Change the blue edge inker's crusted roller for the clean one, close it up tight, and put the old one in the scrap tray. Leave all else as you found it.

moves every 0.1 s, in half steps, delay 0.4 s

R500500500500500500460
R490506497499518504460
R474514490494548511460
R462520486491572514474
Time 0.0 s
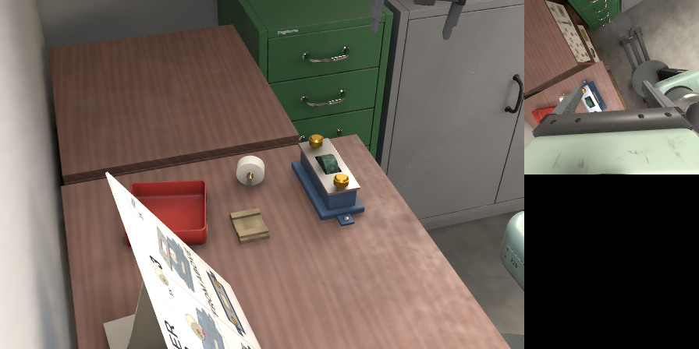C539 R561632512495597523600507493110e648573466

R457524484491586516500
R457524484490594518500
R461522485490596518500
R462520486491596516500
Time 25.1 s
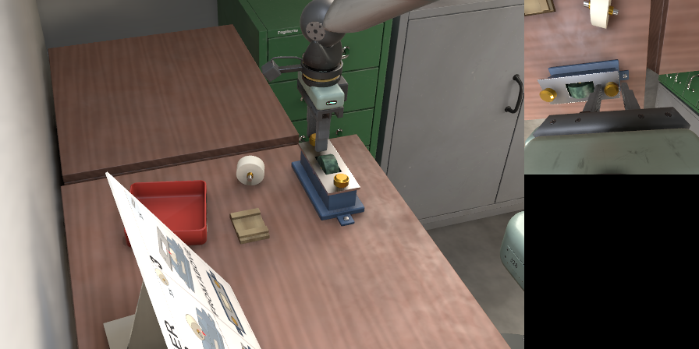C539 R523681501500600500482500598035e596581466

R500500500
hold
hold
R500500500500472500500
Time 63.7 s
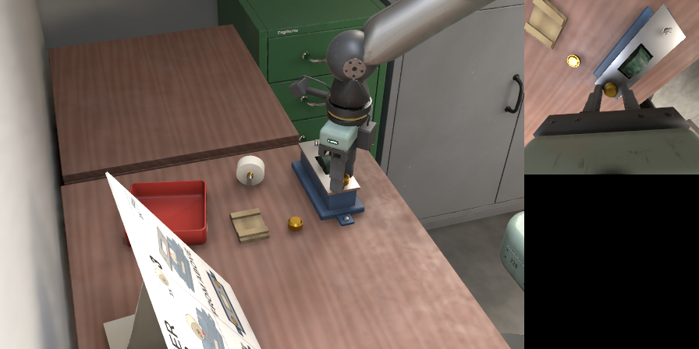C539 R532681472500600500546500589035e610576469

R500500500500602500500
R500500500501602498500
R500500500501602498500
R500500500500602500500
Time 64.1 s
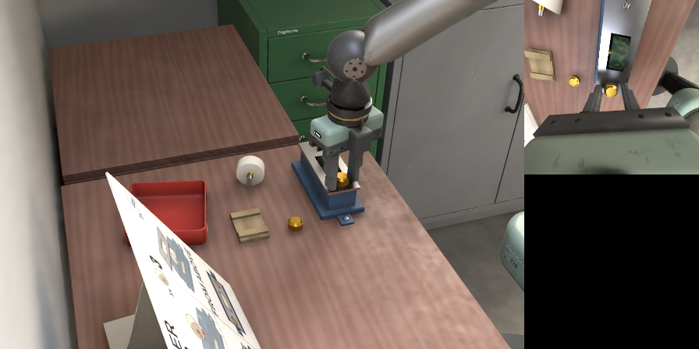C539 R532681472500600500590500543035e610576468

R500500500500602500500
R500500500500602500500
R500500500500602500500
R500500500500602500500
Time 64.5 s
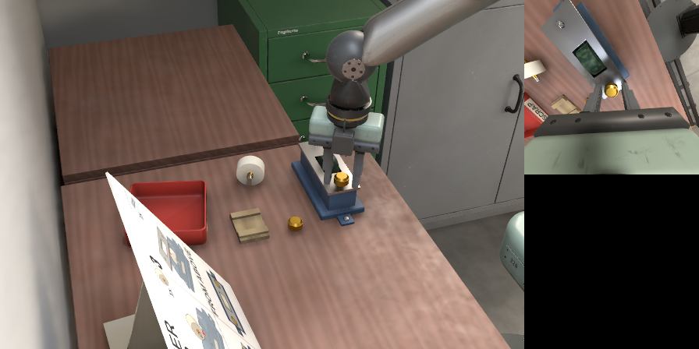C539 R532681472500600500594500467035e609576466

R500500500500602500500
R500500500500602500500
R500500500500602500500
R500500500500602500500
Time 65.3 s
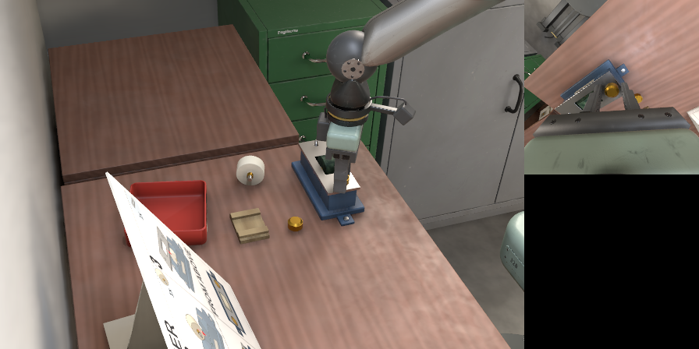C539 R532681472500600500467500406035e609576464

R500500500500602500500
R500500500500602500500
R500500500500602500500e501498503
R500500500500602500500
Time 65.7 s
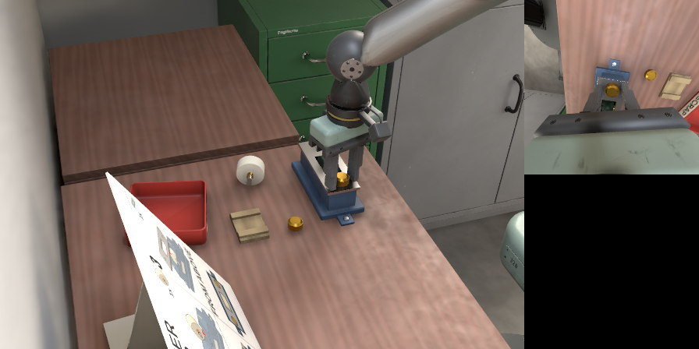C539 R532681472500600500414500448035e609576463

R500500500500602500500
R501500498500602500500
R500500500500602500500
R500500500500574500500
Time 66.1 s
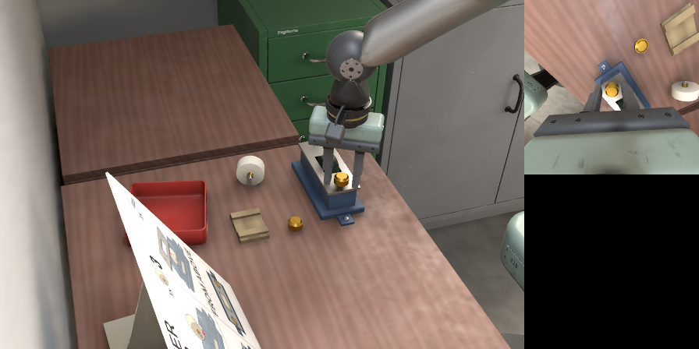C539 R532681472500600500406500533035e609576462

R500500500502532501500
hold
R500500500500500500500
R500500500500500500465
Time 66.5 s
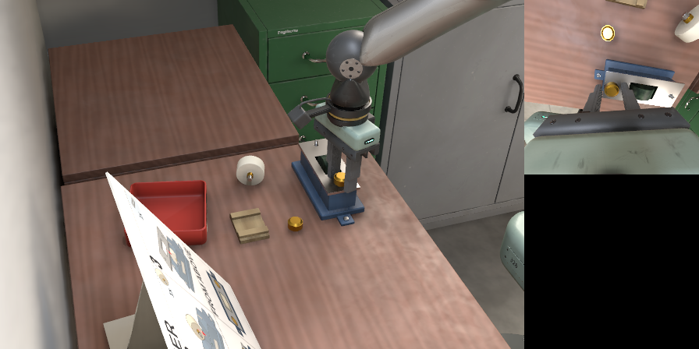C539 R532681472500600500457500590035e609576461

hold
R500500500
hold
hold
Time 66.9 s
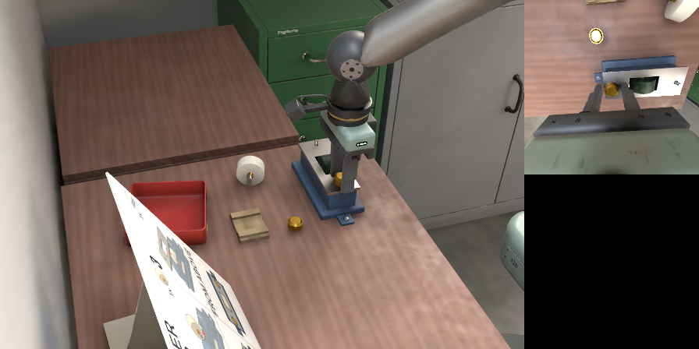C539 R532681472500600500470500596035e609576460

R500500500500472500500
R500500500500430500500
R500500500500406500500
R500500500500398500500
R500500500500398500500
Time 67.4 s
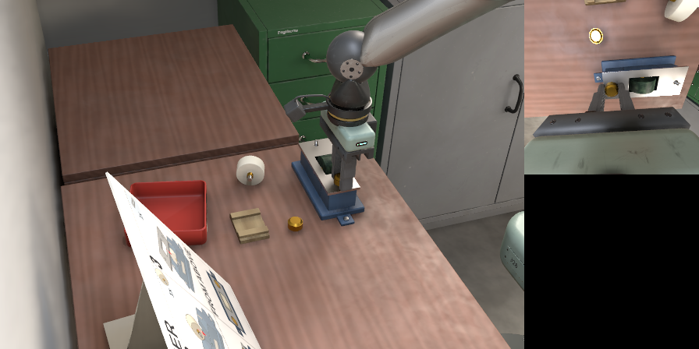C539 R532681472500600500470500596023e609576460

R501500498500398500500
R501500498500398500500
R501500498500398500500
R501500498500398500500
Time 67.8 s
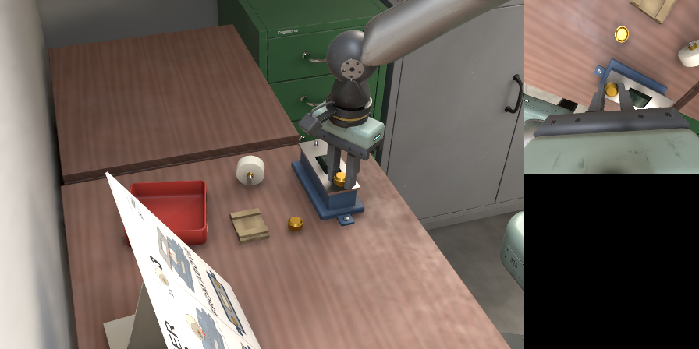C539 R532681472500600500419500559023e609576462

R503500499500398500500
R503500499500398500500
R503500499500398500500
R503500499500396500500
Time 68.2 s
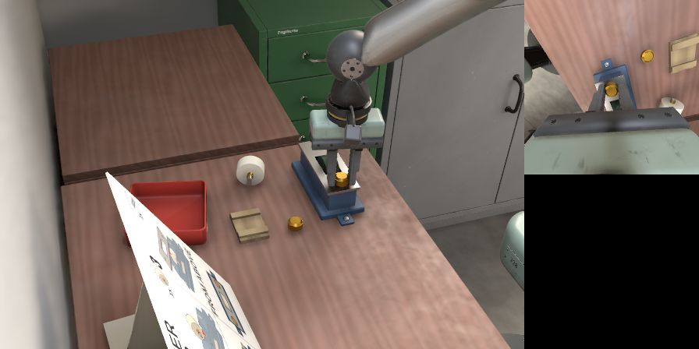C539 R532681472500600500401500485023e609576463

R503500499500396500500
R503500499500398500500
R504500501500398500500
R504500501500398500500
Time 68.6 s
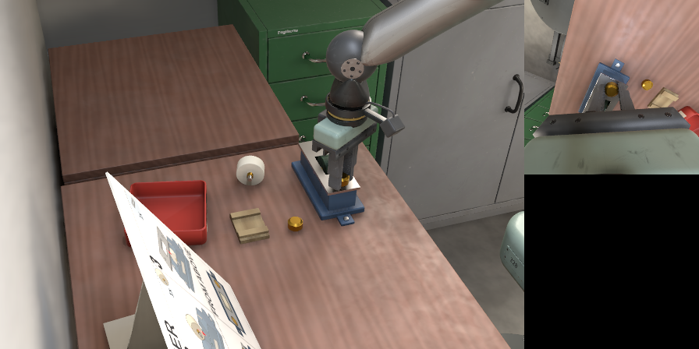C539 R531681472500600500441500419023e609576464

R504500501500398500500
R504500501500398500500
R504500501500398500500
R504500501500398500500
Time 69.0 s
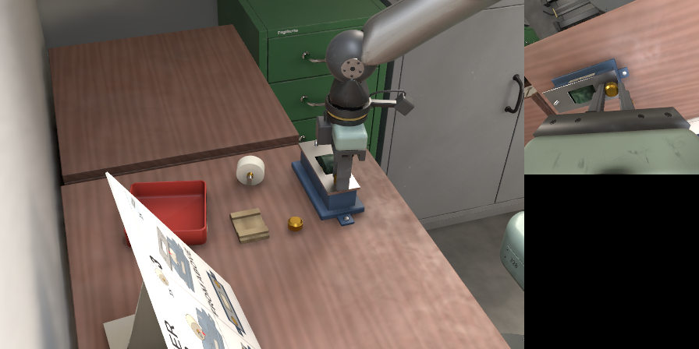C539 R531681472500600500516500401023e609576465

R501500503500398500500
R501500503500398500500
R501500503502398501500
R501500503500398500500
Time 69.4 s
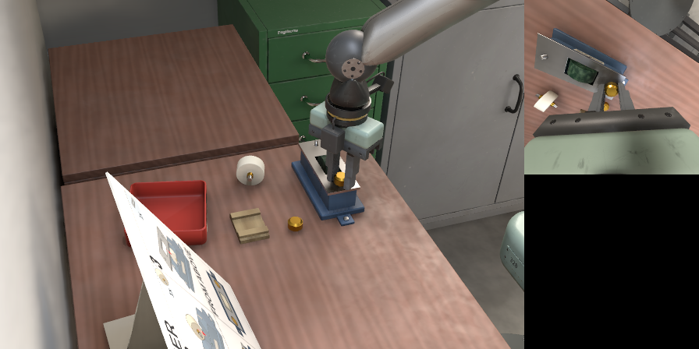C539 R531681472500600500575500434023e609576467

R501500503500398500500
R501500503500398500500
R499500502500400500500
R499500502500426500500
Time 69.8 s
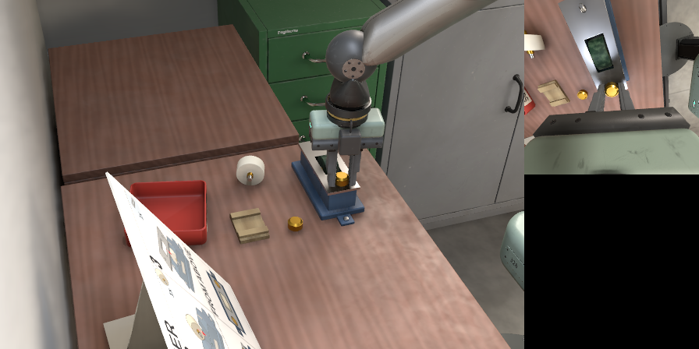C539 R532681472500600500599500516023e609576468

R499500502500466500500
hold
hold
R499500502500502500512
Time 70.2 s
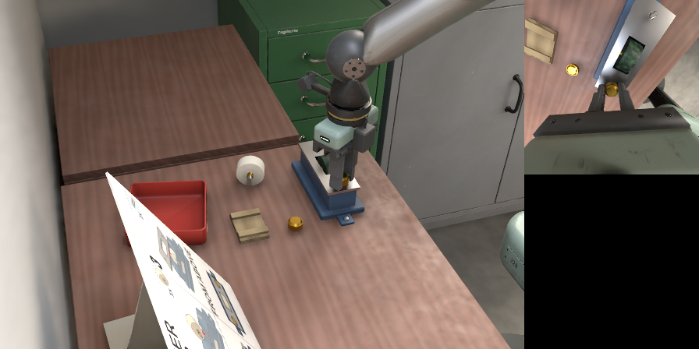C539 R532681472500600500559500581023e609576469

hold
hold
hold
R501500498500510500500
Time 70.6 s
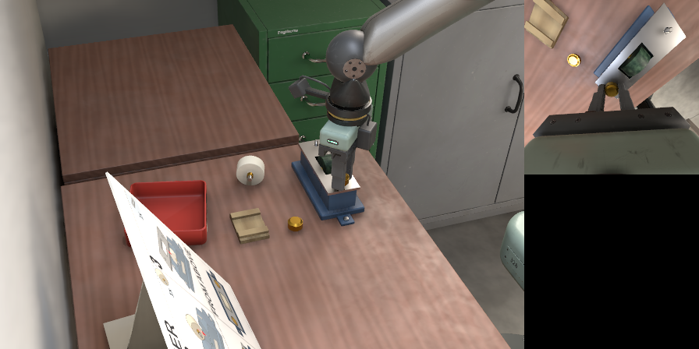C539 R532681472500600500546500589023e609576469

R501500498500548500500
R500500500500584500500
R499500502500600500500
R500500500500602500500
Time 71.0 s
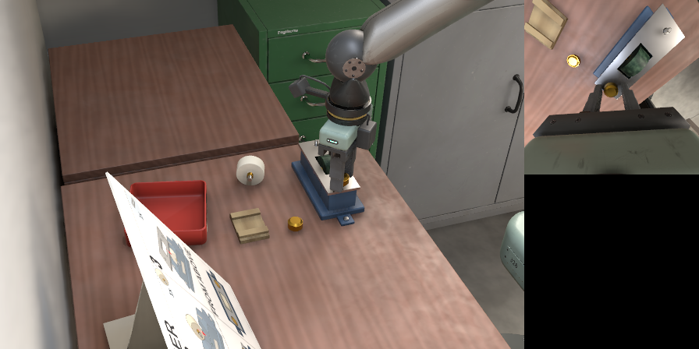C539 R532681472500600500547500588035e609576469

R500500500500602500500
R500500500500602500500
R500500500500602500500
R500500500500602500500
